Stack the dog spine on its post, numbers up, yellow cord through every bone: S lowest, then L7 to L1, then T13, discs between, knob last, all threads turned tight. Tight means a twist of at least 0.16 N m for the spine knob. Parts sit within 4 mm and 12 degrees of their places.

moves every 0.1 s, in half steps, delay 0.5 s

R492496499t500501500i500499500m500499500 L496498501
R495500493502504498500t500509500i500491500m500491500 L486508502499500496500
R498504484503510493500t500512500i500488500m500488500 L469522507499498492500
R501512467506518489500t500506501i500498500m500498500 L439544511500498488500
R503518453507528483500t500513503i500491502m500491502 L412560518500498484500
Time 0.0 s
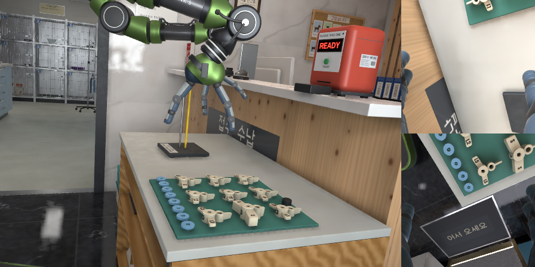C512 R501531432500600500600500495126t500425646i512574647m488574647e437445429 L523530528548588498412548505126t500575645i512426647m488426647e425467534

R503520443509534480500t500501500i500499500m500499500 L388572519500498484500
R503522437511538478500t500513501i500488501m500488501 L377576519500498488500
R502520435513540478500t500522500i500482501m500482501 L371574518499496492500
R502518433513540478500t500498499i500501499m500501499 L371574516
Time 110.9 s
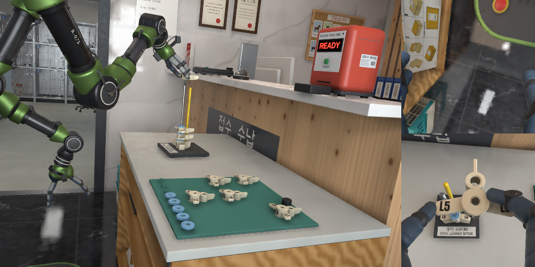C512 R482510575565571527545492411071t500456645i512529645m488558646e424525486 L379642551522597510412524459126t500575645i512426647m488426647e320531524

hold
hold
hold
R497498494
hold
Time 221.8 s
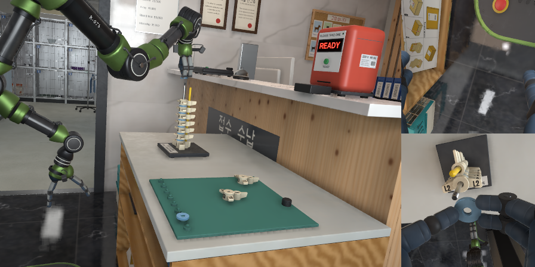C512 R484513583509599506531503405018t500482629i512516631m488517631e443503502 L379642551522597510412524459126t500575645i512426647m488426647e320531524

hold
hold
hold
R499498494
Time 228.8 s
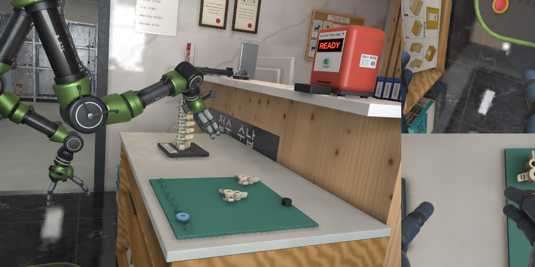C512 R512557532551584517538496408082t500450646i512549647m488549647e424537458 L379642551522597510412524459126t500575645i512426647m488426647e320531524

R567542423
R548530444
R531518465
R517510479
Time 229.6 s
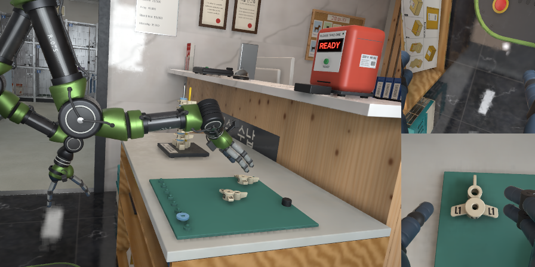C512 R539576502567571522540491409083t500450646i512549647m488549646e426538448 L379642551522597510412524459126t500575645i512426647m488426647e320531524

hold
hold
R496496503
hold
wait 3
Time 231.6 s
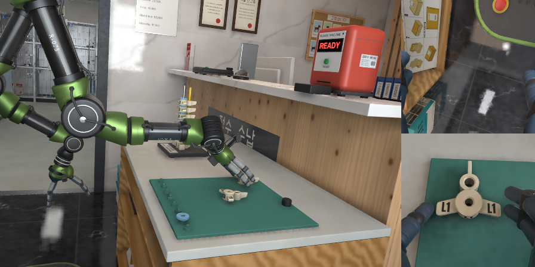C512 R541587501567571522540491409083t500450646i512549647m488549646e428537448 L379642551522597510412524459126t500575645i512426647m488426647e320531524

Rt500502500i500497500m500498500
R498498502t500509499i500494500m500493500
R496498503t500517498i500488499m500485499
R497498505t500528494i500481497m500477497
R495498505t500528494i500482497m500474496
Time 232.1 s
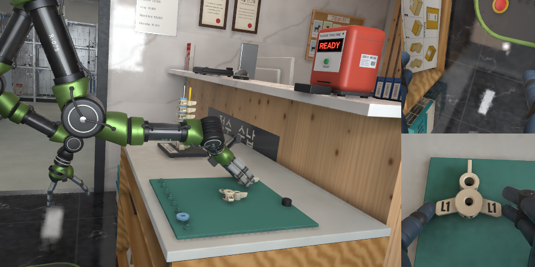C512 R541587501567571522540491409076t500453646i512546647m488546646e428537448 L379642551522597510412524459126t500575645i512426647m488426647e320531524

R495498507t500530492i500482496m500466494
Rt500526494i500489498m500467496
R497498505t500522496i500493499m500470497
Rt500518497i500496499m500473497
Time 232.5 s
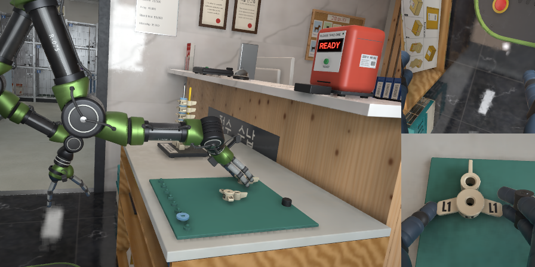C512 R541587501567571522540491409069t500457645i512540647m488546646e428537448 L379642551522597510412524459126t500575645i512426647m488426647e320531524

Rt500520496i500494499m500466495
Rt500524495i500491498m500463494
Rt500526494i500490498m500462494
hold
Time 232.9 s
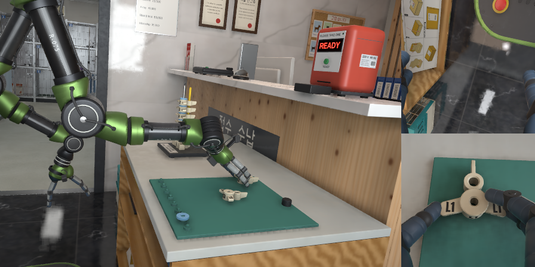C512 R540587502567571522540491409059t500462644i512527645m488549646e428537448 L379642551522597510412524459126t500575645i512426647m488426647e320531524

hold
R498486498
R498470500
R494442503
R490420512
R476402530
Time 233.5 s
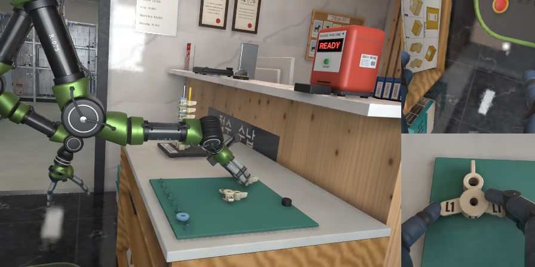C512 R540587503567571522540491409059t500462645i512527645m488548646e428537448 L379642551522597510412524459126t500575645i512426647m488426647e320531524

R461396548500498500500
R447396567t500525495i500491498m500464494
R439400576
R436402583502498500500
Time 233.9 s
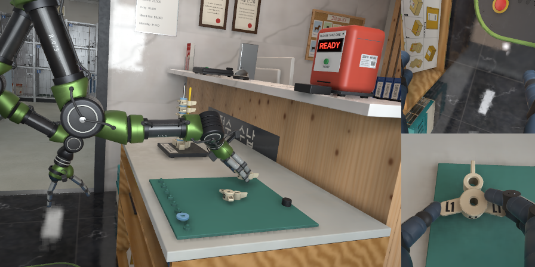C512 R540583503567571522540491409059t500462645i512527645m488548646e427537448 L379642551522597510412524459126t500575645i512426647m488426647e320531524

R434404583
R434404583502496498500
R434404583
R434404583
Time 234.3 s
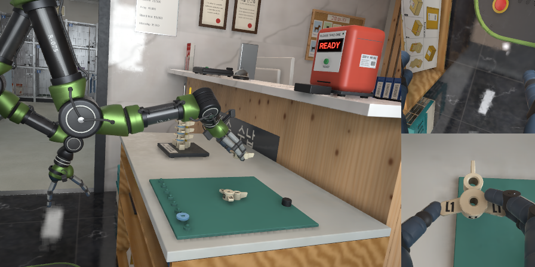C512 R534566511567571522540491409059t500461645i512527645m488548646e425538449 L379642551522597510412524459126t500575645i512426647m488426647e320531524

R432404583500498500500
R432404583
R434404583500498500500
R434404583500498500500
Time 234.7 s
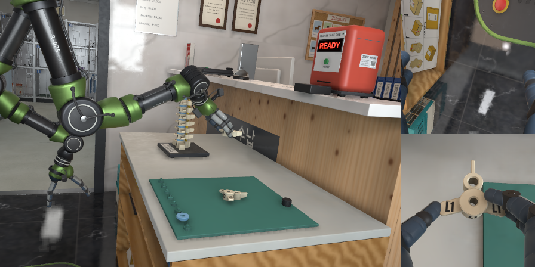C512 R524551524567570523541491409059t500461645i512527645m488548646e423538453 L379642551522597510412524459126t500575645i512426647m488426647e320531524

R434406583
R430410586500496500500
R429416590
R423426595
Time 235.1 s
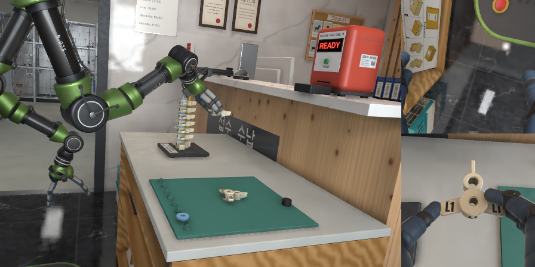C512 R513536537567570524542490410059t500461645i512527645m488548646e424536459 L379642551522597510412524459126t500575645i512426647m488426647e320531524

R420436599
R418450601502498500500
R420462599
R432476583
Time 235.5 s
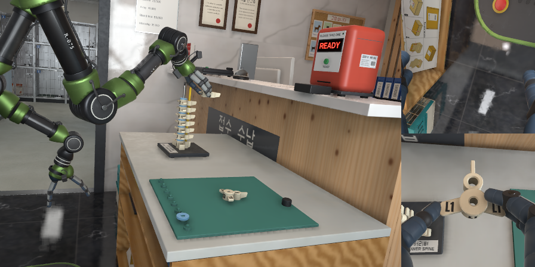C512 R503521551567570525543490410059t500461645i512527645m488548646e427533469 L379642551522597510412524459126t500575645i512426647m488426647e320531524

R447486565
R464494542
R477496524
R487498510
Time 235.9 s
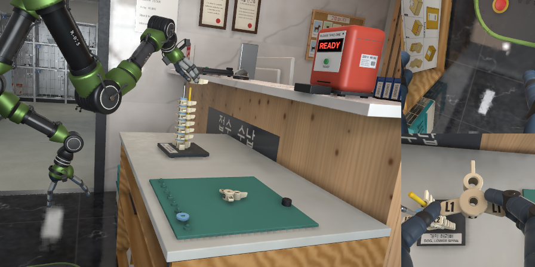C512 R490511567566570525544490411059t500461645i512527645m488548646e427528481 L379642551522597510412524459126t500575645i512426647m488426647e320531524

hold
hold
hold
hold
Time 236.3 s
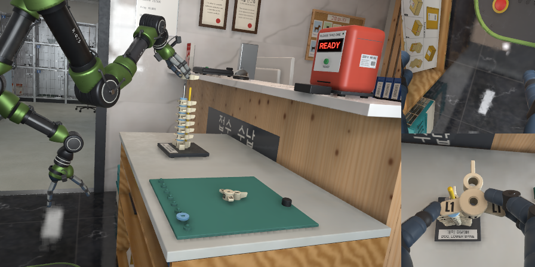C512 R482509578566570526545491411059t500461645i512527645m488548646e424524488 L379642551522597510412524459126t500575645i512426647m488426647e320531524

hold
R499498496
R499498494
hold
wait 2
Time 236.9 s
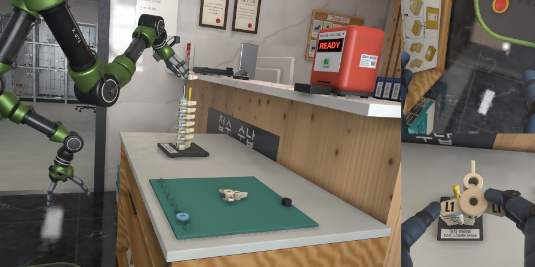C512 R481509579566570526545491411059t500461645i512527645m488548646e423524489 L379642551522597510412524458126t500575645i512426647m488426647e320531524

hold
R500502516
R503504532500500498500
R505510546
R505514544
R503518532
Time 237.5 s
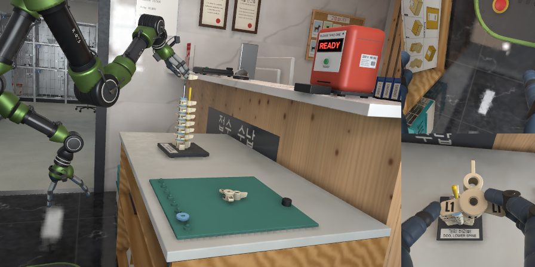C512 R481509579566570526545491411059t500461645i512527645m488548646e423524489 L379642551522597510412524459126t500575645i512426647m488426647e320531524

R500522514
R499528504
R498538498
R498550498
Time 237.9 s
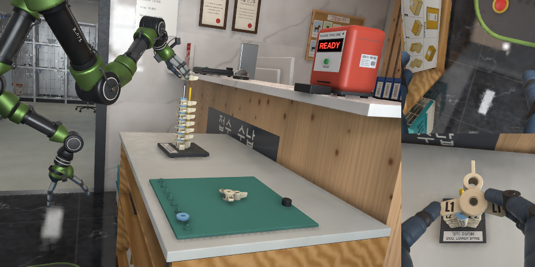C512 R482511584567570526545490411059t500461645i512527645m488548646e423523491 L379642551522597510412524459126t500575645i512426647m488426647e320531524

R497558496
R499560496
R499558496
R499546496
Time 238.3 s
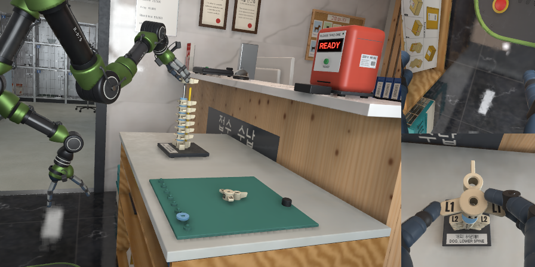C512 R482515587567570526545490411059t500461645i512527645m488548646e423522492 L379642551522597510412524459126t500575645i512426647m488426647e320531524

R497532496t500519497i500493498m500473497
R499518496t500506499i500498499m500491500
R499508494t500499500i500501500m500501500
R501500494t500498500i500502500m500502500
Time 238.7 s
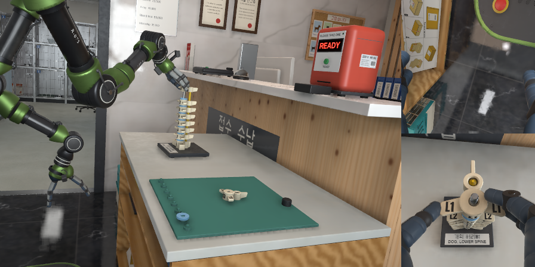C512 R482524587567570526545490411059t500461645i512527645m488548646e422525489 L379642551522597510412524459126t500575645i512426647m488426647e320531524

R501498492t500501500i500501500m500501500
R501498492t500499500i500502500m500502500
R503498491t500497500i500506500m500504500
R503498491t500492500i500518501m500507500
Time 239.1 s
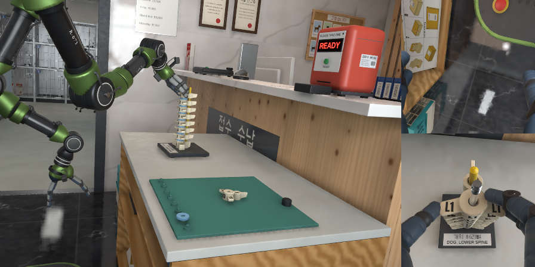C512 R482529587567570526545490411060t500461645i512527645m488548646e421526486 L379642551522597510412524458126t500575645i512426647m488426647e320531524

Rt500495500i500515501m500502500
Rt500491500i500516501m500503500
R499498496t500496500m500499500
Rt500498500m500497500
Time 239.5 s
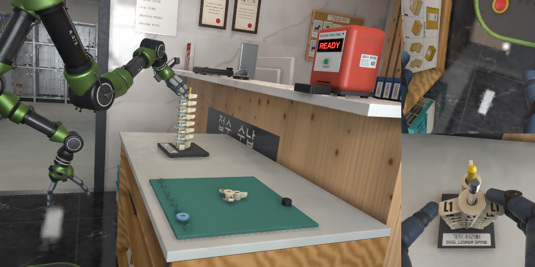C512 R482530587567570526545490411065t500457645i512529645m488550646e421527486 L379642551522597510412524458126t500575645i512426647m488426647e320531524

Rm500495500
hold
hold
hold
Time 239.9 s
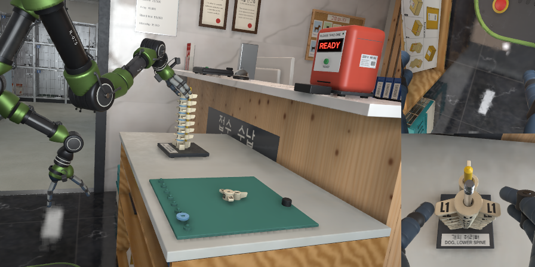C512 R483530586567570526545490411084t500449645i512546646m488555647e421527485 L379642551522597510412524459126t500575645i512426647m488426647e320531524

Rt500500501i500501500
Rt500497502i500504501m500503501
Rt500489502i500512502m500511502
Rt500482501i500515502m500519501
Rt500482499i500516500m500519499
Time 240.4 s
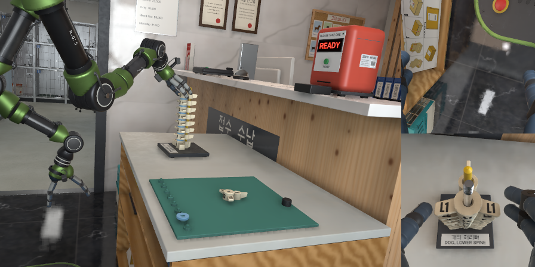C512 R483530586567570526545490411084t500448645i512549646m488550647e421527485 L379642551522597510412524459126t500575645i512426647m488426647e320531524

Rt500486498i500514498m500514498
Rm500507499
hold
Rt500499500
R495496495i500501500
R478490487
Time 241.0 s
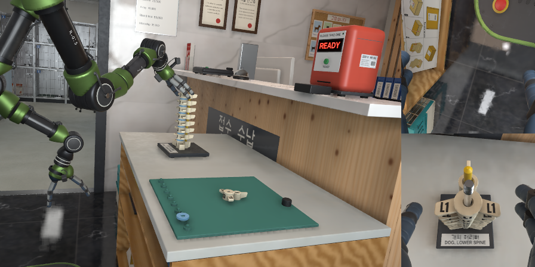C512 R483530586567570526545490411117t500432647i512565648m488567648e421527485 L379642551522597510412524459126t500575645i512426647m488426647e320531524

R456484476t500505500i500495500m500495500
R432482452500502502500t500512500i500487500m500488500
R424486425501508506500t500512500
R446502397502514512500t500511500i500489500m500490499
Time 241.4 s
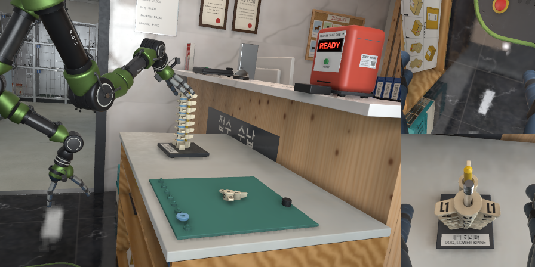C512 R483530586567570526545490411126t500425645i512573646m488574647e421527485 L379642551522597510412524459126t500575645i512426647m488426647e320531524

R479520378503520518500t500511500i500489500m500490499
R506536366503526522500t500511500i500488500m500489500
R519544362504528524500t500511500i500488500m500488500
R523546361502528524500t500511499i500488497m500488499
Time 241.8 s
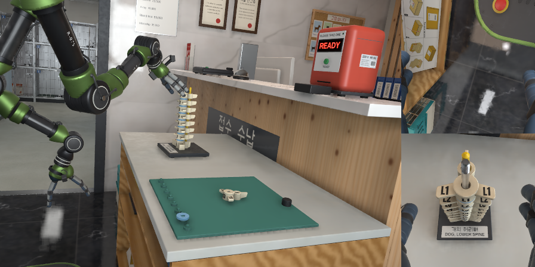C512 R476528581567570526544491411116t500432646i512565647m488566647e418529483 L379642551522597510412524458126t500575645i512426647m488426647e320531524

R523546361502528524500t500511495i500488492m500488495
R523546361502528524500t500512491i500487488m500488490
R523546361501528522500t500514485i500488487m500487485
R524546363503528522500t500512488i500489491m500489488
